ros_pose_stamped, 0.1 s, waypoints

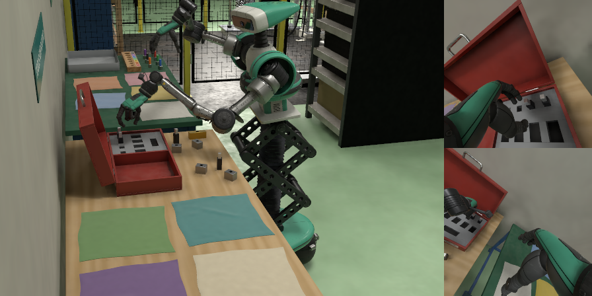R 480 -50 375, 0 0 -100, 100 0 0, 96, tips 15 -12 123, 21 106 124, 4 106 125, -13 107 122, -28 104 102. L 663 191 133, 10 -3 -99, -92 -39 -8, 42, tips 15 -18 124, 24 -75 125, 6 -75 125, -10 -41 66, -21 -39 60. Base. Camera 697 2283 951, -19 -89 -41, -98 19 2
right_pose: {position: {x: 0.4803, y: -0.0503, z: 0.3751}, orientation: {x: -0.707, y: -0.707, z: 0.000, w: 0.001}}
right_gripper: {position: 0.0960}
right_thumb: {thumb_x: 0.0149, thumb_y: -0.0120, thumb_z: 0.1231}
right_index: {index_x: 0.0211, index_y: 0.1056, index_z: 0.1242}
right_middle: {middle_x: 0.0039, middle_y: 0.1063, middle_z: 0.1253}
right_ring: {ring_x: -0.0126, ring_y: 0.1067, ring_z: 0.1216}
right_little: {little_x: -0.0282, little_y: 0.1043, little_z: 0.1022}
left_pose: {position: {x: 0.6632, y: 0.1912, z: 0.1331}, orientation: {x: -0.833, y: 0.551, z: -0.051, w: 0.016}}
left_gripper: {position: 0.0420}
left_thumb: {thumb_x: 0.0149, thumb_y: -0.0182, thumb_z: 0.1241}
left_index: {index_x: 0.0239, index_y: -0.0750, index_z: 0.1251}
left_middle: {middle_x: 0.0060, middle_y: -0.0752, middle_z: 0.1253}
left_ring: {ring_x: -0.0097, ring_y: -0.0405, ring_z: 0.0661}
left_little: {little_x: -0.0213, little_y: -0.0387, little_z: 0.0597}
base: {forward: 0.0000, left: 0.0000, turn_left: 0.000}

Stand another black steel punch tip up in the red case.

right_pose: {position: {x: 0.4800, y: -0.0500, z: 0.3752}, orientation: {x: -0.707, y: -0.707, z: 0.000, w: 0.000}}
left_pose: {position: {x: 0.6344, y: 0.1841, z: 0.1347}, orientation: {x: -0.836, y: 0.545, z: -0.056, w: 0.016}}
left_gripper: {position: 0.0427}
left_thumb: {thumb_x: 0.0150, thumb_y: -0.0185, thumb_z: 0.1238}
left_index: {index_x: 0.0239, index_y: -0.0759, index_z: 0.1251}
left_ring: {ring_x: -0.0097, ring_y: -0.0405, ring_z: 0.0654}
left_little: {little_x: -0.0211, little_y: -0.0386, little_z: 0.0598}
